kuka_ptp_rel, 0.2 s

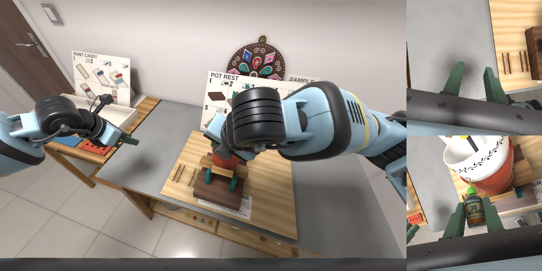R joints 104 27 -74 127 -119 98 123, 441 -48 1019, 46 14 -87, -40 -84 -35, 29. L joints 85 62 -63 116 -109 66 16, 526 249 955, 43 -32 -85, -59 -81 1, 34. Torso joints 434. Base. Head 0 47. Camera 178 0 1345, 68 0 -73, 0 -100 0

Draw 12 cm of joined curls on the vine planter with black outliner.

R: PTP_REL {A1 0.03, A2 -0.49, A3 -0.09, A4 -0.38, A5 -0.12, A6 0.04, A7 0.09}
R: GRIP(28.2)
